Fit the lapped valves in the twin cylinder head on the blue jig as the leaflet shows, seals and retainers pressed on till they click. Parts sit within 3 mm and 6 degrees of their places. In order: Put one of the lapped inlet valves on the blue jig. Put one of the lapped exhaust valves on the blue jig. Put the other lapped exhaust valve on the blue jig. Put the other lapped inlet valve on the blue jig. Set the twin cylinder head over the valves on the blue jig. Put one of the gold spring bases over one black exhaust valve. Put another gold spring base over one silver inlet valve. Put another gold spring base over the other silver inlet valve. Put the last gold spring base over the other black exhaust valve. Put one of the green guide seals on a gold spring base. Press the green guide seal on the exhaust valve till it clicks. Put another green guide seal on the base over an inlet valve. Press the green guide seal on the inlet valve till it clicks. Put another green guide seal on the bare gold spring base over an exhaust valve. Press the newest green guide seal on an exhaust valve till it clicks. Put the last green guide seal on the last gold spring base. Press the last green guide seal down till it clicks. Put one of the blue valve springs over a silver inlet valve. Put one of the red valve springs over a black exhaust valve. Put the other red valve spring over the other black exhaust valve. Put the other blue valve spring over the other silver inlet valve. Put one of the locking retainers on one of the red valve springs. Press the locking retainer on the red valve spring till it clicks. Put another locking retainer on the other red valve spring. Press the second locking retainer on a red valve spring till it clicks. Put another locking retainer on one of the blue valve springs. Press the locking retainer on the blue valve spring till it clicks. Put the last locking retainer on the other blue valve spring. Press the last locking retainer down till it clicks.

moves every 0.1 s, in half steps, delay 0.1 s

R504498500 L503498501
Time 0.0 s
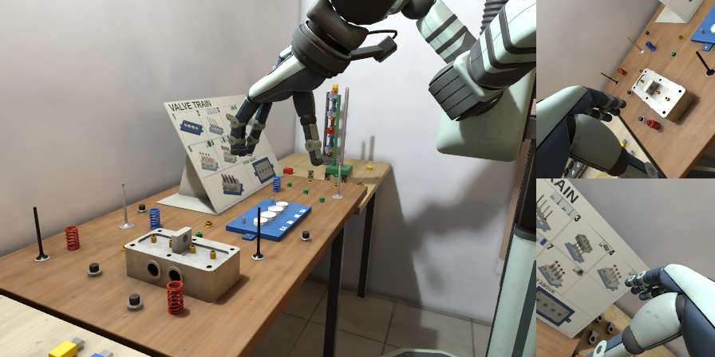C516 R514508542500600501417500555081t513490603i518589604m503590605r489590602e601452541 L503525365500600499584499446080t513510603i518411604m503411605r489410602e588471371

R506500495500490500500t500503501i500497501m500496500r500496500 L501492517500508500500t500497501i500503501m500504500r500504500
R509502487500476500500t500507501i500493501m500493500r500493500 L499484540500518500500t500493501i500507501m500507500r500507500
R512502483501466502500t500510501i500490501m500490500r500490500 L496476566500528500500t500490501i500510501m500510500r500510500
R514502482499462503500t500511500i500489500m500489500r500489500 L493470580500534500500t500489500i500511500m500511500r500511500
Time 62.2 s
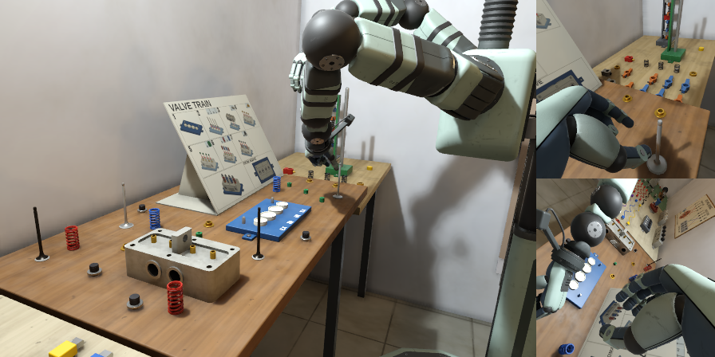C516 R525513517500600500445500416030t513518604i518561605m503561605r490562602e606457560 L542563508558575534550500413013t513479605i513444605m505463562r492466556e524488412

L513514505m500500501
L528532513498502501500
L533538518
L530534517
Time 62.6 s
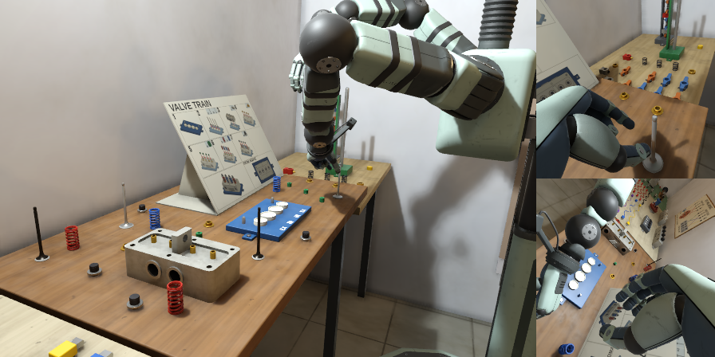C516 R525513517500600500445500416030t513518604i518561605m503561605r490562602e606457560 L545567509558575533549500413012t513479605i513444606m505463563r492466555e523490415

L520522510
L511510504
hold
Lt500498500i500501500
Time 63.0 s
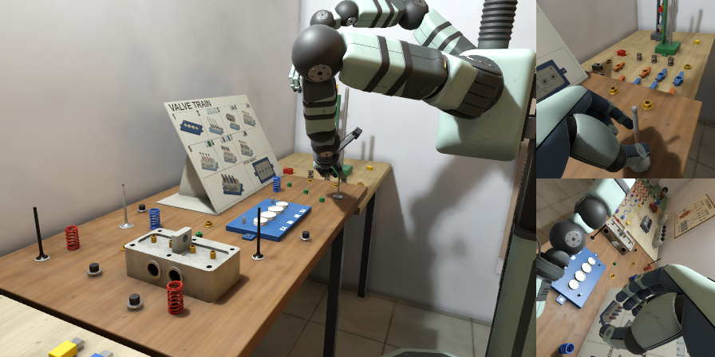C516 R525513517500600500445500416030t513518604i518561605m503561605r490562602e606457560 L549572512558575532549500413012t513478605i513444606m505463563r492466555e521493420

Lt500495500i500505500
Lt499494500i500506500
Li500506500
Lt500495500i501506500
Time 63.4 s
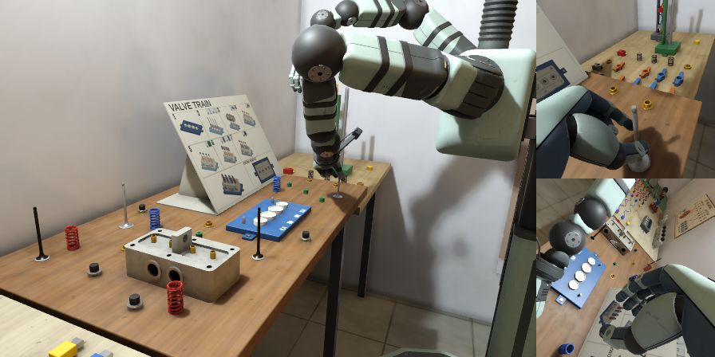C516 R525513517500600500445500416030t513518604i518561605m503561605r490562602e606457560 L549572512558575532549500413005t513474605i513448606m505463563r492466555e521493420

Lt500495500i501506500
Lt500495500i501506500
Lt500495500i501506499
Lt500495500i500502500
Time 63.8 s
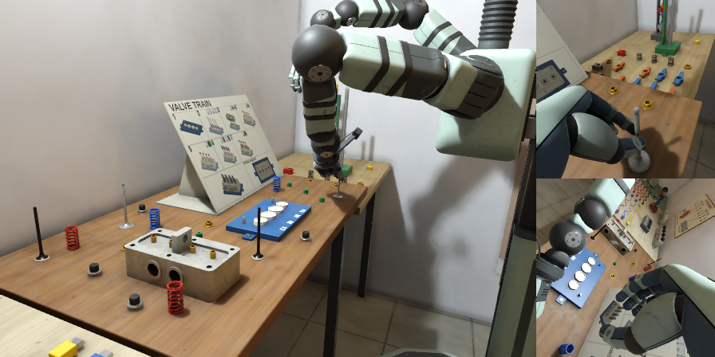C516 R525513517500600500445500416030t513518604i518561605m503561605r490562602e606457560 L549572512558575532549500413000t513469605i514453606m505463563r492466555e521493420

Lt500497499i500505499m500500499
Lm500500498r500500499
Lm500500497r500500498
hold
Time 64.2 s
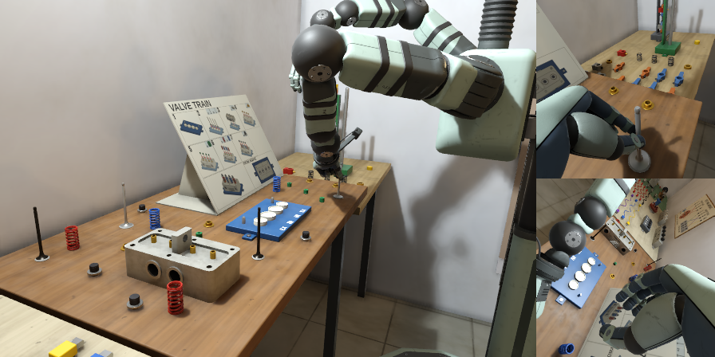C516 R525513517500600500445500416030t513518604i518561605m503561605r490562602e606457560 L549572512558575532549500413000t512468605i514454606m505463562r492466555e521493420

hold
Lt500498499i500502499
Lt500499500i500501500m500500501
Lt500501500i500499500r500500501
hold
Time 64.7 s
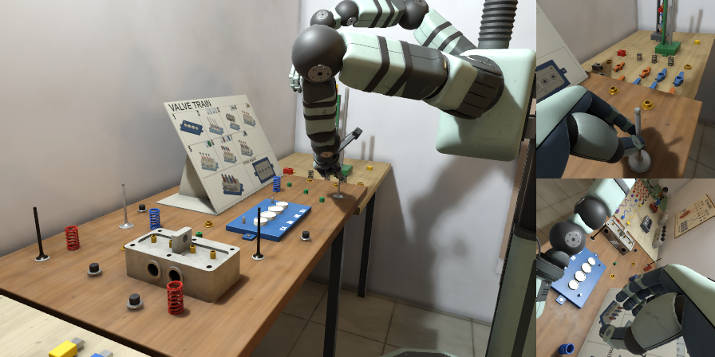C516 R525513517500600500445500416030t513518604i518561605m503561605r490562602e606457560 L549572512558575532549500413000t512470605i514454606m505463561r492466554e521493420

Lt500501500i500499500
Lt500501500i500498500
Lt500504500i499496500
L503498501t500506500i499492500
Lt500504500i499494500m500500501r500500501
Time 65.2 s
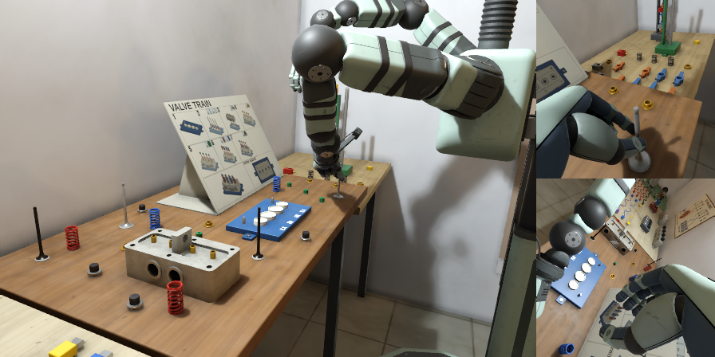C516 R525513517500600500445500416030t513518604i518561605m503561605r490562602e606457560 L549572512558575532549500413003t512473605i513450606m505463561r492466554e521493420

hold
Lt501500500r500500501
Li500500499m500500501
hold
L504498500
L505498502t500496499i500503500
Lt500494500
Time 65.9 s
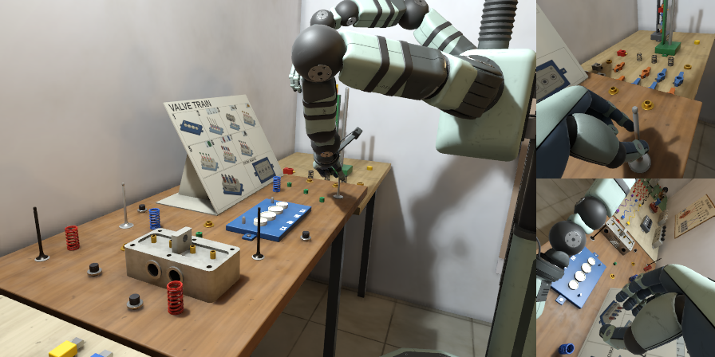C516 R525513517500600500445500416030t513518604i518561605m503561605r490562602e606457560 L549572512558575532549500413007t513475605i513448605m505463563r492466555e521493420

Li501504501
Lt500495500i501505500
Lt500495500i501505500
Lt500494500i501506500
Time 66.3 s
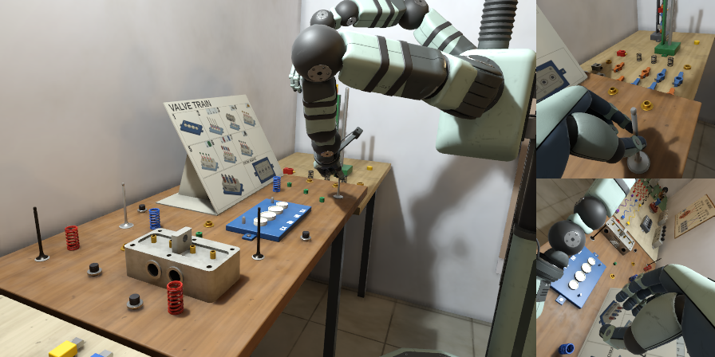C516 R525513517500600500445500416030t513518604i518561605m503561605r490562602e606457560 L549572512558575532549500413000t513469605i514451606m505463563r492466555e521493420

Lt500498499i500503499
Lt500498498i500503498m500500498r500500499
Lt500498498
Lm500500497r500500498
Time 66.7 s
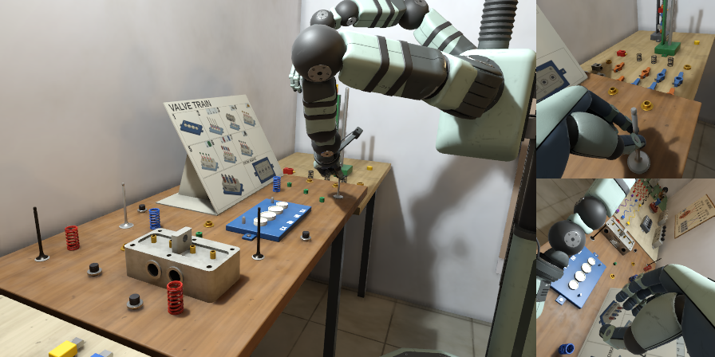C516 R525513517500600500445500416030t513518604i518561605m503561605r490562602e606457560 L549572512558575532549500413000t513468605i514453606m505463562r492466555e521493420

hold
hold
L503496501
L501490497
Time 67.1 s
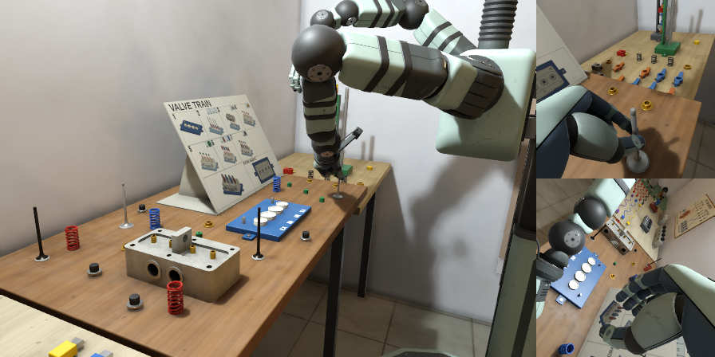C516 R525513517500600500445500416030t513518604i518561605m503561605r490562602e606457560 L549572512558575532549500413000t513468604i514453605m505463560r492466553e521493420

L497482493
L486476484497500499500
L470472470495500498500
L455472455495500498500
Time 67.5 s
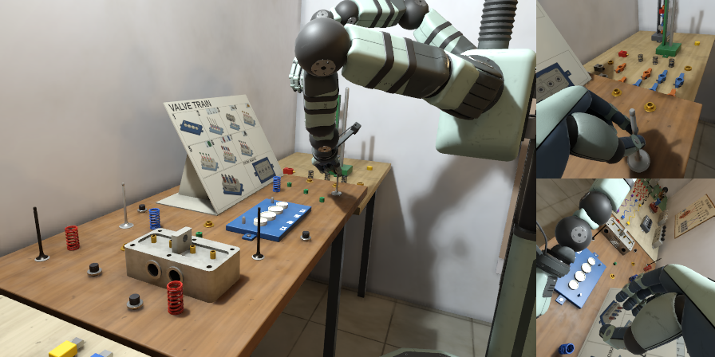C516 R525513517500600500445500416030t513518604i518561605m503561605r490562602e606457560 L547568510558575531549498413000t513468604i514453605m505463560r492466553e522491418

L442474441494500496500
L434478434492500497500
L429482429492500497500e530500442
L427486428492500497500
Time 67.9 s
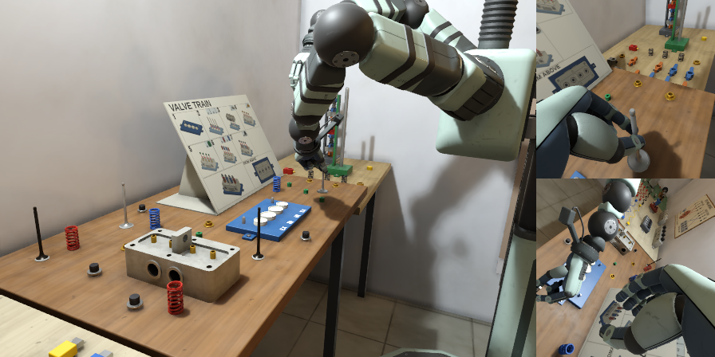C516 R525513517500600500445500416030t513518604i518561605m503561605r490562602e606457560 L532563495560575528549492413000t513468604i514453605m505463560r492466553e530487401

L426490427491500495500
L425492425491500495500
L425494425492500497500
L427496428492500497500
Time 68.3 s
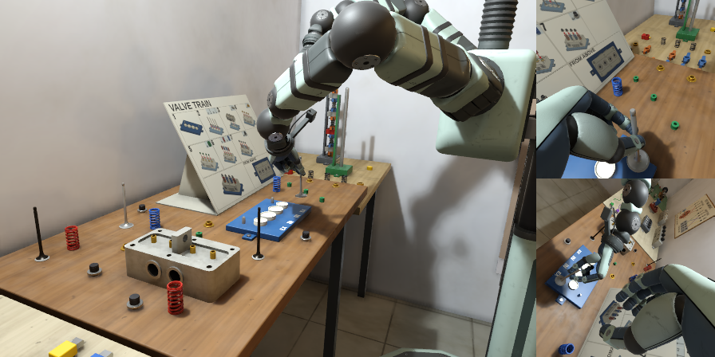C516 R525513517500600500445500416030t513518604i518561605m503561605r490562602e606457560 L517561480562574524549487414000t513468604i514453605m505463560r492466553e533488395

L430500431492502497500
L438504438494502496500
L450510450494500496500
L465512463495500498500
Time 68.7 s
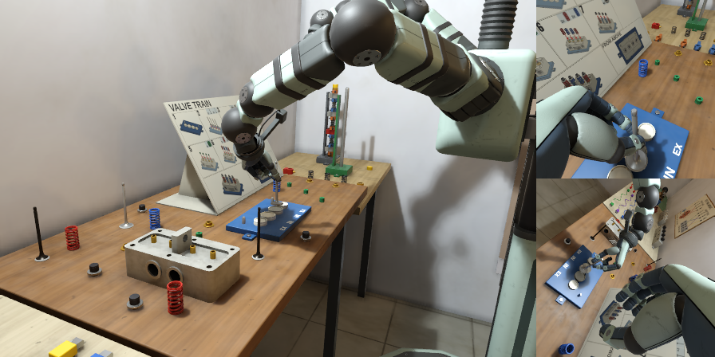C516 R525513517500600500445500416030t513518604i518561605m503561605r490562602e606457560 L502562466564574520548481415000t513468604i514453605m505463560r492466553e533486396

L481508478
L493504490497500499500
L498500496
hold
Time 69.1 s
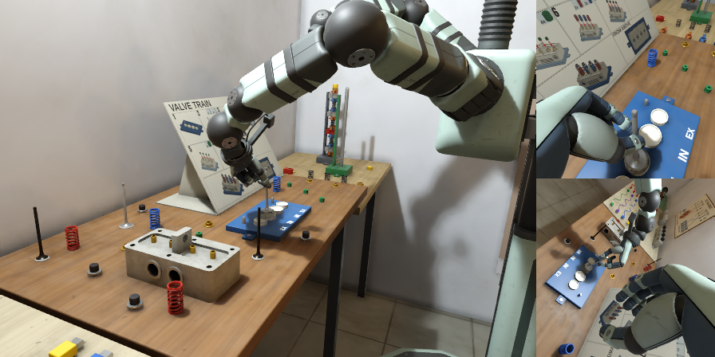C516 R525513517500600500445500416030t513518604i518561605m503561605r490562602e606457560 L498564461565573518548478415000t513468604i514453605m505463560r492466553e531487398

hold
L505504502
L508510503
L507512501
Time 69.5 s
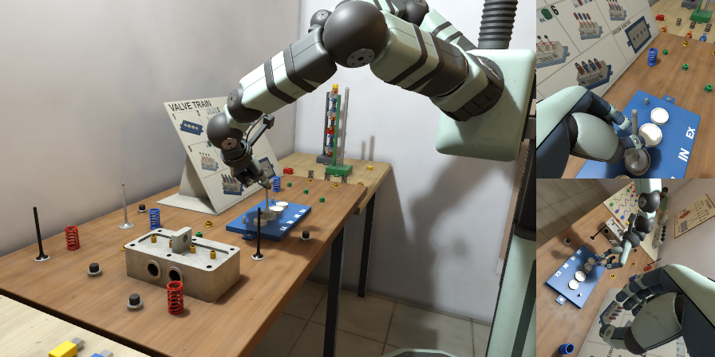C516 R525513517500600500445500416030t513518604i518561605m503561605r490562602e606457560 L498565462565573518548478415000t513468604i514453605m505463560r492466553e531487399

L503508501
L500502504
L501496506501500502500
L504496500508500507500
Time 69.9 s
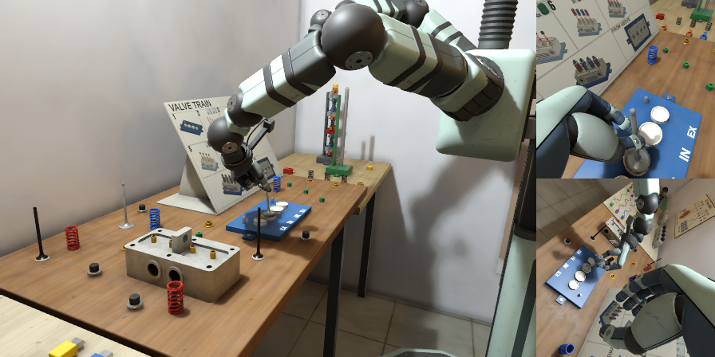C516 R525513517500600500445500416030t513518604i518561605m503561605r490562602e606457560 L498566462565573518548478415000t513468604i514453605m505463560r492466553e530488399

L507498492516500510500
L511502486519500513500
L513504485519500513500
L509502491512500507500
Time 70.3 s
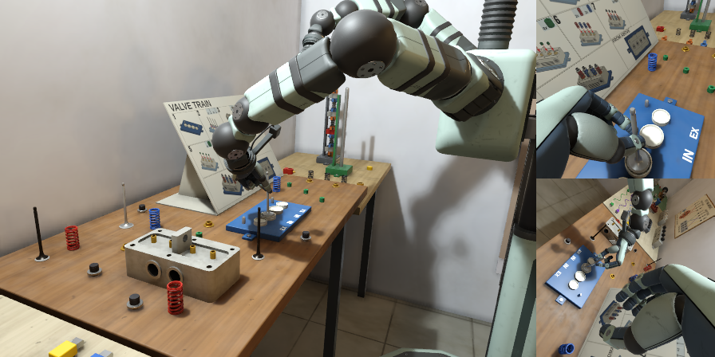C516 R525513517500600500445500416030t513518604i518561605m503561605r490562602e606457560 L499567460559576528549494413000t513469604i514454605m505463560r492466553e534492392

hold
hold
hold
L504500500i500501500
